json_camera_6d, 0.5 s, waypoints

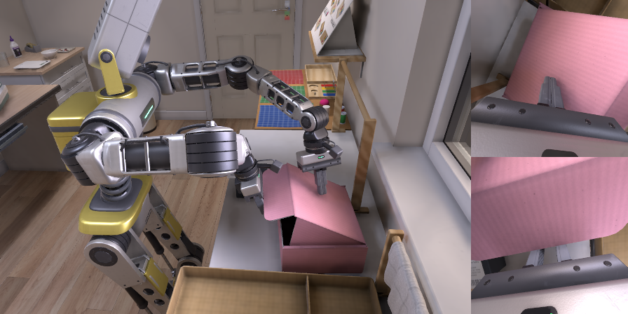R 81 141 980, 37 78 50, -4 55 -83, 21. L 248 94 980, 18 94 30, -97 21 -9, 0. Base. Camera 810, -6 -83 -55
{"right": {"position": [0.081, 0.141, 0.980], "rotation": [0.927, -0.291, -0.237, -0.041, 0.549, -0.835], "gripper": 0.021}, "left": {"position": [0.248, 0.094, 0.980], "rotation": [0.148, 0.272, -0.951, -0.973, 0.213, -0.091], "gripper": 0.000}, "base": [0.000, 0.000, 0.000]}

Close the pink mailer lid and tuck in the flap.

{"right": {"position": [0.077, 0.140, 0.978], "rotation": [0.973, -0.166, -0.157, -0.040, 0.553, -0.832], "gripper": 0.021}, "left": {"position": [0.247, 0.095, 0.981], "rotation": [0.148, 0.273, -0.951, -0.973, 0.211, -0.091], "gripper": 0.005}, "base": [0.000, 0.000, 0.000]}
